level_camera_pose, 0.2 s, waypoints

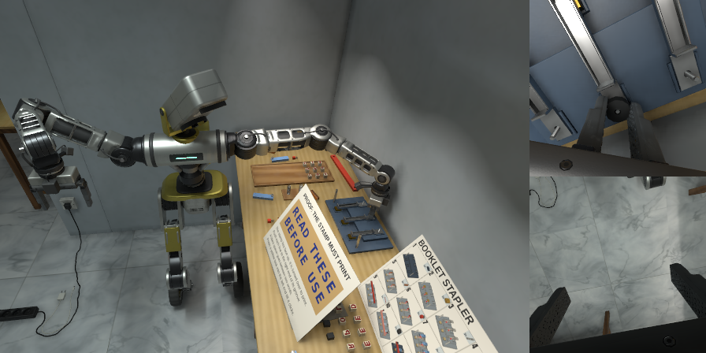R -562 685 700, 0 100 0, 99 0 16, 110. L 483 956 962, 0 100 0, 48 0 88, 23. Base. Camera 1009, 2 63 78, 100 -4 0
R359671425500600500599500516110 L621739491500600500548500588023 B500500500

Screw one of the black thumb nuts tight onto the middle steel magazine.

L621739491500600500547500588031
